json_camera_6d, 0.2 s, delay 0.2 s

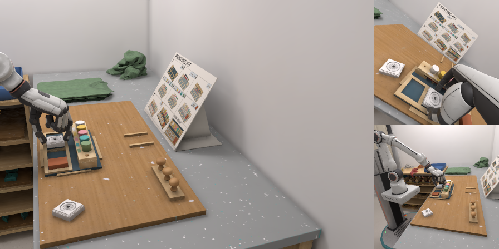R -458 44 1259, -4 92 40, 94 -11 33, 31, tips 21 33 177, 22 106 178, 9 64 90, -15 60 80, -31 60 73. Base. Camera 1416, 4 -92 -40
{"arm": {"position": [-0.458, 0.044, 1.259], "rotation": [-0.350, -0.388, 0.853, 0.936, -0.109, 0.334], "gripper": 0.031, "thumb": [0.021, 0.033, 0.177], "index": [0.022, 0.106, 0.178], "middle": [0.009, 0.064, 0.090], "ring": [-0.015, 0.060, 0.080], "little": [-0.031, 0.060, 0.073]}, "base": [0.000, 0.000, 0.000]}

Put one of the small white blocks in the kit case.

{"arm": {"position": [-0.459, 0.052, 1.262], "rotation": [-0.350, -0.383, 0.855, 0.936, -0.113, 0.332], "gripper": 0.015, "thumb": [0.022, 0.043, 0.175], "index": [0.023, 0.096, 0.177], "middle": [0.009, 0.063, 0.090], "ring": [-0.014, 0.060, 0.080], "little": [-0.030, 0.059, 0.073]}, "base": [0.000, 0.000, 0.000]}
